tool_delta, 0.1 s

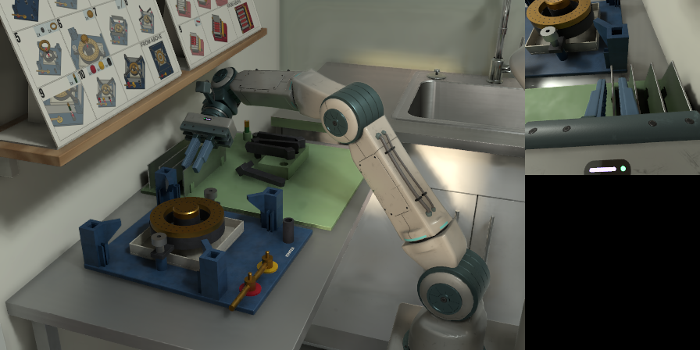R -156 558 1207, -34 52 -79, -92 -1 39, 16. Base. Camera 623, 0 43 90, 100 1 0

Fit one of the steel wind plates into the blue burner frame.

R498500501500501500500 B500500500
